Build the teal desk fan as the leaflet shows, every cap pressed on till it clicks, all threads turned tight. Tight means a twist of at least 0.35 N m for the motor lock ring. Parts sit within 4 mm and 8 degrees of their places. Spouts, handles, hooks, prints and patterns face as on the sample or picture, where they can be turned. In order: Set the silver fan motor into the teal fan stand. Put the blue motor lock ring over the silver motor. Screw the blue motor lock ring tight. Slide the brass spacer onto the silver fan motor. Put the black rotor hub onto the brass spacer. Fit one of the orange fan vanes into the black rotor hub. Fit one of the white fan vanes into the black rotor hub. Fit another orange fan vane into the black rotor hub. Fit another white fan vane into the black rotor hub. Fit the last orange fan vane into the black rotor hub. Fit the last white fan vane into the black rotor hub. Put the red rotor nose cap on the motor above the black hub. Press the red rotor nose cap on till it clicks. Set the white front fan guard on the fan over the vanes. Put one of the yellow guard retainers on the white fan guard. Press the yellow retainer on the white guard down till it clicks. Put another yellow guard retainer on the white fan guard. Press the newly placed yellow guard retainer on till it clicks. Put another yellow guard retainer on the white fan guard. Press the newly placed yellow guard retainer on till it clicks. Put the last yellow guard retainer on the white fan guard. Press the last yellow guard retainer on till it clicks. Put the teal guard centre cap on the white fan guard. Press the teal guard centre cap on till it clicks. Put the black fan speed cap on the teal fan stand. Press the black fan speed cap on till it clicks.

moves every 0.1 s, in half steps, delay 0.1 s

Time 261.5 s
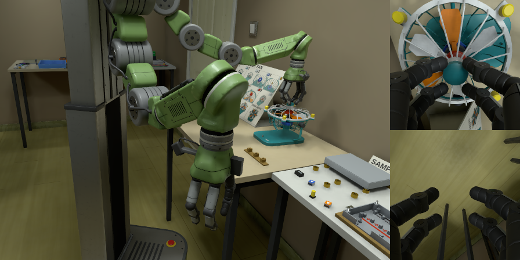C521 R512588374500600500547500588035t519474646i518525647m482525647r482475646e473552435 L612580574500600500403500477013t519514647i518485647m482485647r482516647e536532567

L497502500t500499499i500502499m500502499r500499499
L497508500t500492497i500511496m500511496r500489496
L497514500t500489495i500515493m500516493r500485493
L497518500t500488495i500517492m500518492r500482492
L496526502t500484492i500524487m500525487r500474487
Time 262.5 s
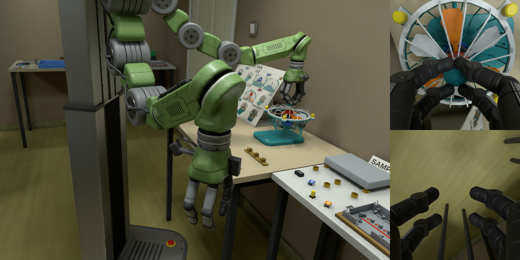C521 R511588374501600500547499588035t519474646i518525647m482525647r482475646e473552435 L612581575502600501403502477000t520506644i518492645m482492645r482512646e536532568

Lt499492496i500517492m500517492r500481492
L494536501i500516492m500516492
L494524501t499497498i500510495m500509495r500487495
L494510501t499507501i500498499m500497499r500499499
L494494501t499513502i500490501m500489501r500507501
L494478501t499515503i500488502m500487502r500509501
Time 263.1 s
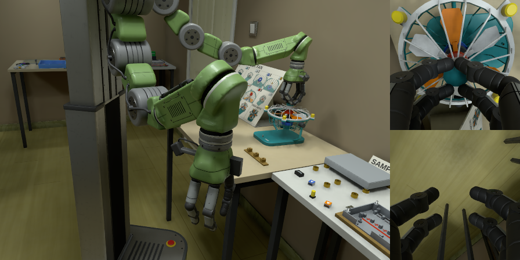C521 R512588374500600500547500588035t519474646i518525647m482525647r482475646e473552435 L612581574500600500403500477004t519510644i518490644m482490644r482512645e536532567

L494464501t499514503i500487503m500487503r500510502
L494462501t499505501i500494501m500495501r500505501
L494476501t499500500i500499500r500501500
Lt500498500
L499498502r500499500
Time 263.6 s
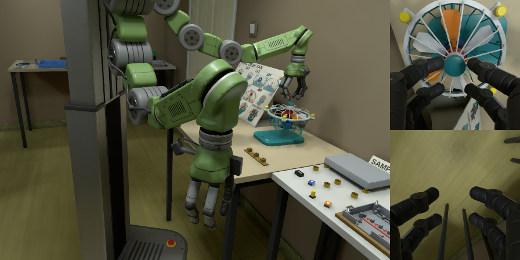C521 R511588374501600500547500588035t519474646i518525647m482525647r482475646e473552435 L611575574500600500403500477026t518521647i518479647m482479647r482520646e537530568

hold
Re501502498 L496498505t500503500i500497500m500497500r500503500e500490500
L482492517503498500500t500504500i500496500m500496500r500505500
L465488536506496502500i500496500
L442500562510496503500
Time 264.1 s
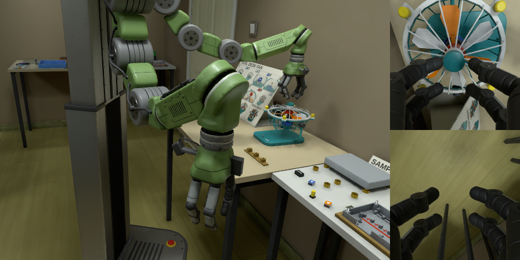C521 R512588374500600500547500588035t519474646i518525647m482525647r482475646e473552435 L609574578500600502403500476031t518524647i518477647m482476647r482524646e534530569

L426516582513494503500r500501500
L416532592515494504500
L415536593515494507500
L415538593515492507500
L415540593515492507500
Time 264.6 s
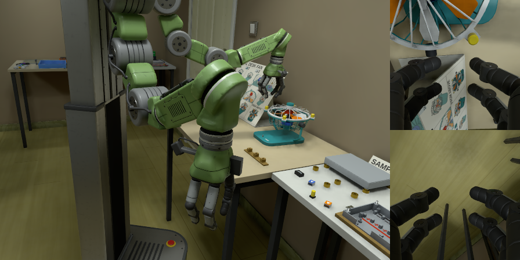C521 R511588374500600500547500588035t519474646i518525647m482525647r482475646e473552435 L588581601496599514404500471033t518524647i518476647m482476647r482525647e519540574

L413542592518492506500
L413542592518494506500
L413542589517494508500
L413544589517492508500
L415544591518492506500
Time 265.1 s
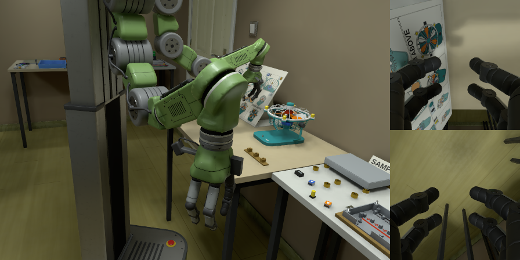C521 R511588374500600500547500588035t519474646i518525647m482525647r482475646e473552435 L566591625489596527406500465033t518524647i518476647m482475647r482525647e504550577

L415544591516492505500
L413544589517492508500
L413542587517492508500
L413542587517492508500
L413542587518492506500
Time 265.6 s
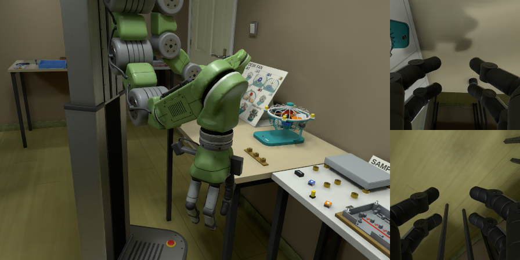C521 R512588374500600500547500588035t519474646i518525647m482525647r482475646e473552435 L543603648481590539409499458033t518524647i518476647m482475647r482525647e493557578

L412542584518494506500
L414538578517494508500
L427532565514494508500
L446524547511496506500
L473512525
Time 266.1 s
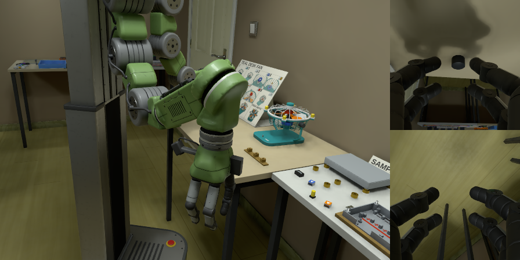C521 R511587374500600500547500588035t519474646i518525647m482525647r482475646e473552435 L524611666474584548412499453033t518524647i518476647m482475647r482525647e487560580

L491504508
hold
hold
hold
L487510520501498498500t500499500i500501500e501514508
L477522540m500501500r500498500
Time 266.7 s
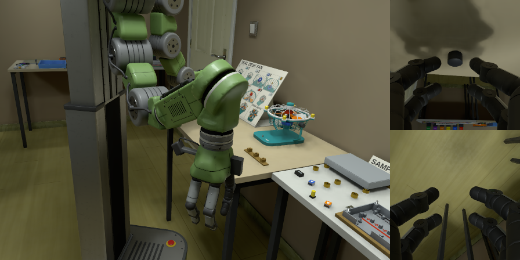C521 R512588374500600500547500588035t519474646i518525647m482525647r482475646e473552435 L522613668474583549412500453033t518524647i518476647m482475647r482525647e487561580

L476532544
L483530535
L487522517
hold
hold
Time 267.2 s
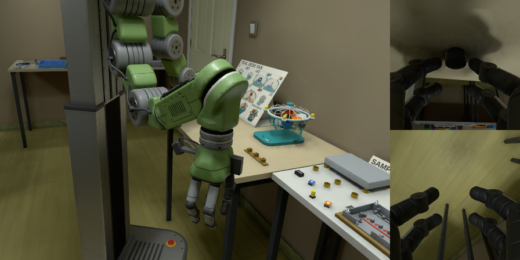C521 R512587374500600500547500588035t519474646i518525647m482525647r482475646e473552435 L518619676474583549412500452031t518523647i518476647m482476647r482523646e487562584

hold
hold
hold
L499502502t500494500i500505500m500505500r500495500
L500504500m500510500
Lt500494500i500505500m500505500r500495500
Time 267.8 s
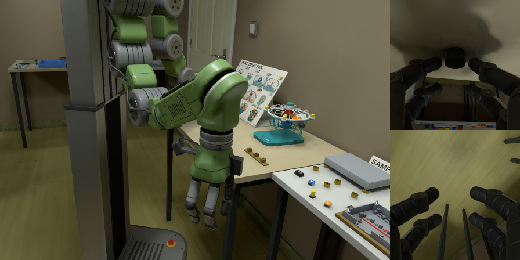C521 R512587374500600500547500588035t519474646i518525647m482525647r482475646e473552435 L518619676474583549412500452026t518521647i518478647m482478647r482521647e487562584

Lt500495500i500505500m500505500r500495500
Lt500499500i500500499m500503500r500495500
Lt500494498i500508497m500507498r500494498
L500494497t500489495i500516494m500514494r500488495
L503488492500502500500t500485493i500522491m500518491r500484492
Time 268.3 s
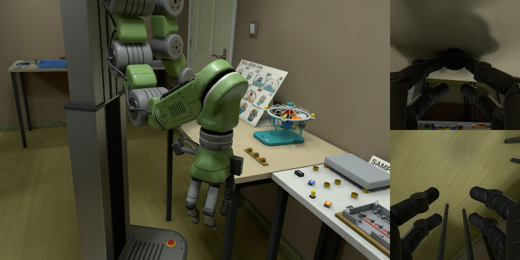C521 R512588374500600500547500588035t519474646i518525647m482525647r482475646e473553435 L518619675474583549412500452021t518517647i518480646m482487646r482513646e487562584

L515478481500504500500t500486494i500521492m500514493
L530470465500506500500t500485494i500522492m500509496
L555462442500510500500
L577458423500514500500
L587458413500518500500
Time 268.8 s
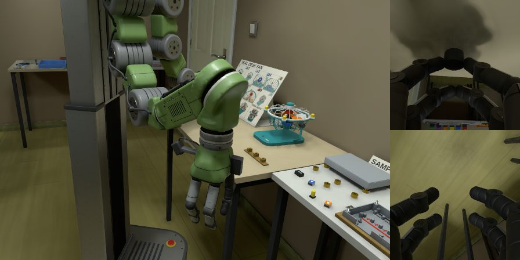C521 R511587374500600500547500588035t519474646i518525647m482525647r482475646e473553435 L527612666477583551409500458019t518516646i518481646m482495642r482507642e488562579

L587460408500520500500
L585460404500524500500
L583458402497526500500
L580458400497528500500
L574456398498530499500
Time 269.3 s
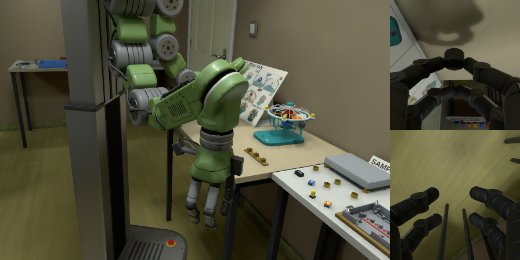C521 R512588374500600500547500588035t519474646i518525647m482525647r482475646e473552435 L550601642487583555403500477019t518516646i518481646m482495642r482507642e491561571

L569456394500532500500
L563454392500534500500
L557450390498536499500
L551450388497540500500
L541448385499542502500
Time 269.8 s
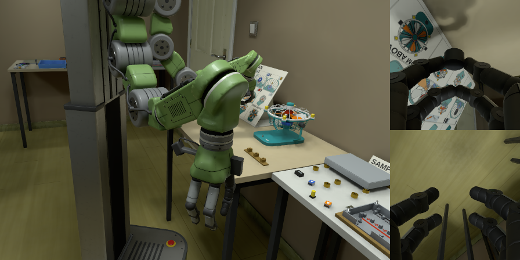C521 R512588374500600500547500588035t519474646i518525647m482525647r482475646e473553435 L568589614504583556400500507019t518516646i518481646m482495642r482507642e492559565

L532448383500544500500
L519448381498546499500
L509450378497548500500
Re501502498 L493458375499550502500e466488481
L482476380500552500500
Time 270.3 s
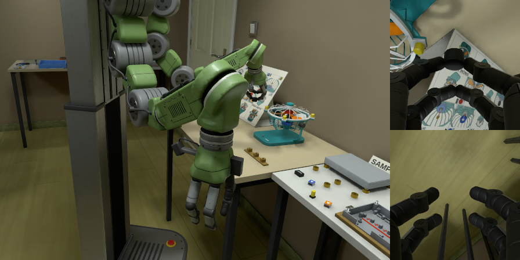C521 R512588374500600500547500588035t519474646i518525647m482525647r482475646e473553435 L575576582526583550411500546019t518516646i518481646m482495642r482507642e488557558

L482518403500552500500
L491560433499550502500
L513594470497552500500
L532604494498554499500
L538594509498548499500
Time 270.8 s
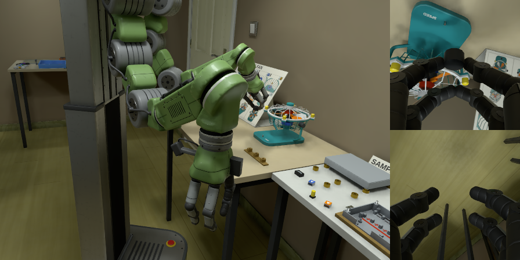C521 R511588374500600500547499588035t519474646i518525647m482525647r482475646e473553435 L575588563545583534441499581019t518516646i518481646m482495642r482507642e475562560

L535572514498538499500
L530556513498532499500
L524546511498526499500
L514526508498516499500
hold
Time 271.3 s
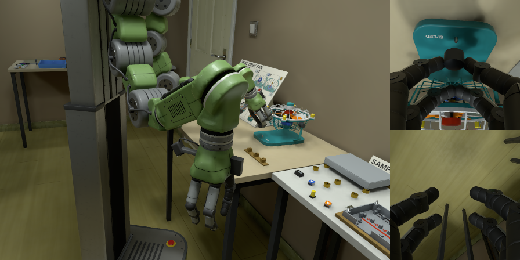C521 R512588374500600500547500588035t519474646i518525647m482525647r482475646e473553435 L583604565552583518468500595019t518516646i518481646m482495642r482507642e474564561

hold
hold
L505516506498500499500
L513530510
L513536510
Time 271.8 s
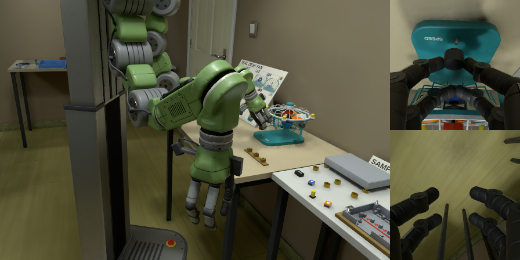C521 R511588374500600500547500588035t519474646i518525647m482525647r482475646e473553435 L584607566553583517469500595019t518516646i518481646m482495642r482507642e475565561

L509530507
L505522506
L505508504
L500504503
L497504500
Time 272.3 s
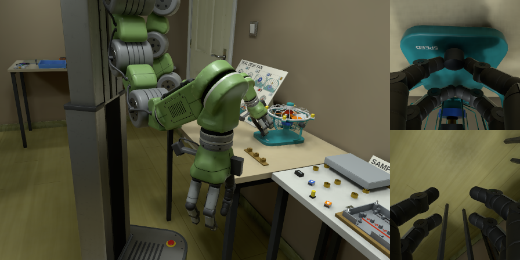C521 R512588374500600500547500588035t519474646i518525647m482525647r482475646e473553435 L587613567553583517469501595019t518516646i518481646m482495642r482507642e476565561

L497508500
L497508500
hold
L499500502
hold
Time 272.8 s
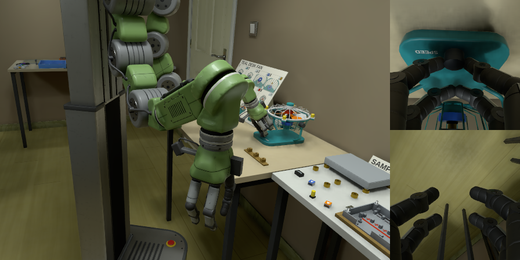C521 R512588374500600500547500588035t519474646i518525647m482525647r482475646e473553435 L586614567553583517469501595019t518516646i518481646m482495642r482507642e476565561

hold
L499500502t500489496i500517494m500507497r500493497
L499502502t500496499i500506498m500502499r500498499
Lt500501500i500499500m500499500r500501500
Lt500501500m500499500r500501500
Lt500502500i500498500m500498500r500502500
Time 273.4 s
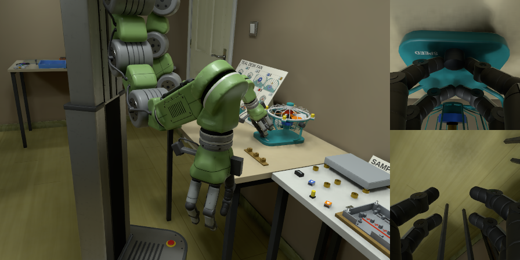C521 R511588374500600500547500588035t519474646i518525647m482525647r482475646e473553435 L586615567553583517469501595024t518518647i518479647m482493643r482509643e476565561

Lt500502500i500498500m500498500r500502500
L499496502t500505499i500495500m500492501r500507501
L499490502i500496500m500488503r500510503
L499482502t500503500i500499500m500488503r500510503
L498478499i500502500m500491503r500508503
L498484499502498501500m500494502
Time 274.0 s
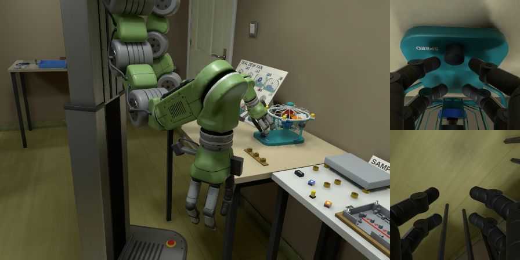C521 R512588374500600500547500588035t519474646i518525647m482525647r482475646e473553435 L586612567553583517469501595032t518523647i518476647m482481646r482519646e476565561

Lr500503501
L499498502500500500500
L499500502
Lr500501500
Lt500497500i500503500m500503500r500497500
L499500502t500491500i500509500m500509500r500491500
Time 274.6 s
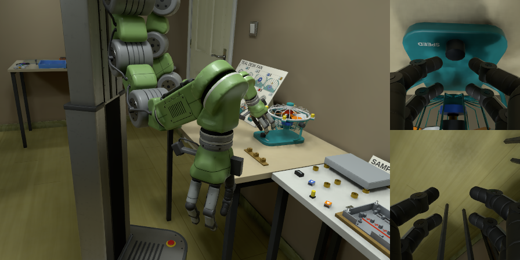C521 R512588374500600500547500588035t519474646i518525647m482525647r482475646e473553435 L586611566553583518468500595030t518523647i518477647m482478647r482522647e476565561

L499502502t500495500i500503500m500503500r500497500
Lt500490497i500514495m500514495r500486495
Lt500498500i500502500m500503500r500497500
Lt500496500i500504500m500504500r500496500
Lt500498501i500500502m500500502r500500502
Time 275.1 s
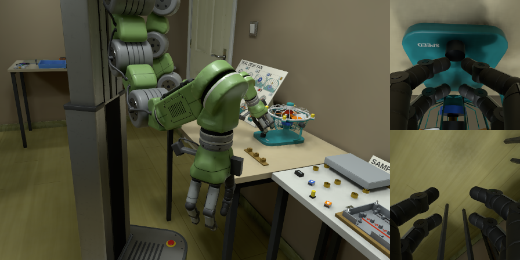C521 R512588374500600500547500588035t519474646i518525647m482525647r482475646e473553435 L586611566553583518468500595010t518513646i518487645m482488645r482512645e476565561

L499502502t500494498i500509497m500509497r500491497
L499504502t500482491i500526486m500526486r500474486
L497510500t500480490i500529484m500529484r500471484
L496516502t500489495i500517492m500517492r500483492
L497520500t500494498i500510496m500511495r500488495
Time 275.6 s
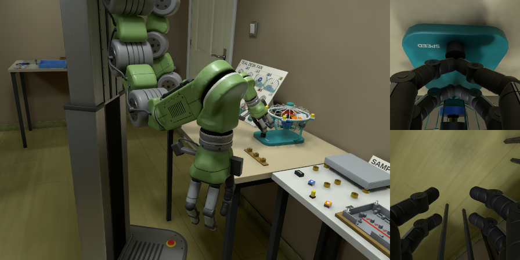C521 R511588374500600500547500588035t519474646i518525647m482525647r482475646e473553435 L586612566553583518468500595000t518506643i518496643m482495643r482505643e476565561

L497526500t501505503i500494504m500494503r500506503
L499532502t501503501i500499501m500501500r500499500
L499536502t501499500i500504499m500507497r500494497
L498538503t501496499i500507498m500511495r500489495
Lt501493499i500510497m500513494r500487494
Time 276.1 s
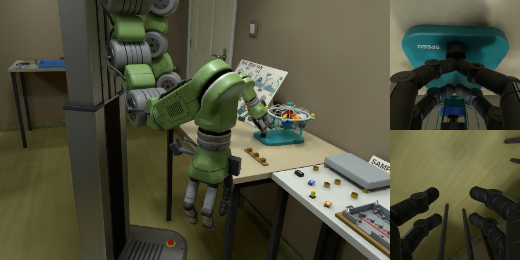C521 R511588374501600500547499588035t519474646i518525647m482525647r482475646e473553435 L587612566554582518468500595000t518507643i518495642m482494645r482506645e477565561

Lt501491497i500514494m500517491r500483491
Lr500483491
L498536503i500514494m500516492r500484492
L498524503t501498500i500506498m500507496r500493496
L498512503t501512503i500489503m500490501r500509501
L498496503t501521504i500478504m500479502r500521502
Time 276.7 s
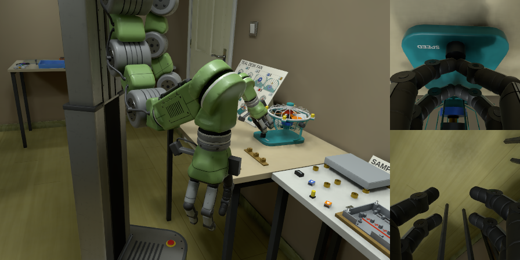C521 R511588374501600500547499588035t519474646i518525647m482525647r482475646e473553435 L587612566553583518468500595000t518506643i518495643m482494644r482506644e477565561

L496480502t501523504i500477504m500479503r500521503
L497468500t500517502i500476503m500484502r500516502
L495464496t500505500i500490501
L483472479i500497500m500497500
L472482458
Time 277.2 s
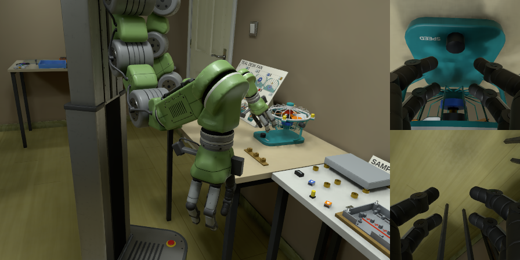C521 R512588374500600500547500588035t519474646i518525647m482525647r482475646e473553435 L586606566553583518468500595043t518529647i518470647m482473647r482527647e476565560

L463486441t500499500i500502500
L457486434
L459486438
L465488447
L479494468
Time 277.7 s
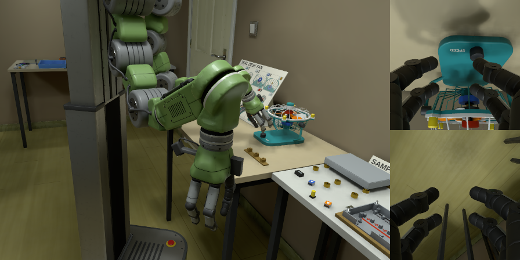C521 R512588374500600500547500588035t519474646i518525647m482525647r482475646e473553435 L576603550553583518468500595040t518528647i518472647m482472647r482528647e470564561

hold
hold
hold
hold
hold
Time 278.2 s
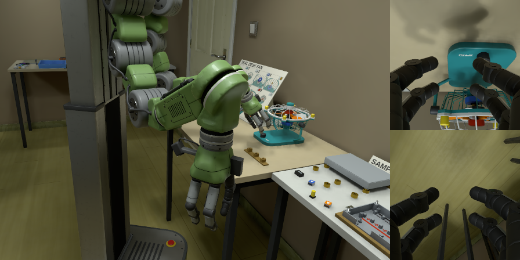C521 R512588374500600500547500588035t519474646i518525647m482525647r482475646e473553435 L575602548553583518468500595040t518528647i518472647m482472647r482528647e470564561

hold
hold
hold
hold
hold
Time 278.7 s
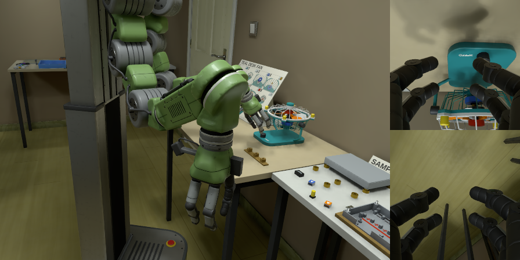C521 R511588374500600500547500588035t519474646i518525647m482525647r482475646e473553435 L575602548553583518468500595040t518528647i518472647m482472647r482528647e470564561

hold
hold
hold
hold
hold
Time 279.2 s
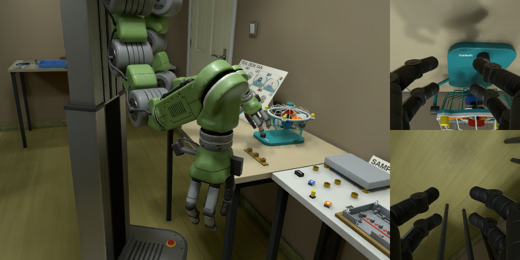C521 R512588374500600500547500588035t519474646i518525647m482525647r482475646e473553435 L575602548553583518468500595040t518528647i518472647m482472647r482528647e470564561

done
